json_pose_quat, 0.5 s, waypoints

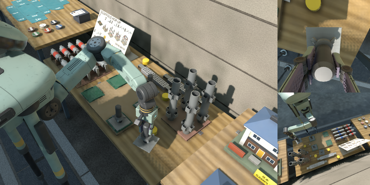R 456 -393 872, 1 -2 -100, -1 -100 2, 32. Base. Camera -138 -726 1770, 61 39 -69, 54 -84 0
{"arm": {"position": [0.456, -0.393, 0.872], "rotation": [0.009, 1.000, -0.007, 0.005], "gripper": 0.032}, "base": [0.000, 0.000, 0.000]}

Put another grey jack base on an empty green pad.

{"arm": {"position": [0.531, -0.236, 0.967], "rotation": [0.010, 0.980, 0.200, 0.012], "gripper": 0.000}}
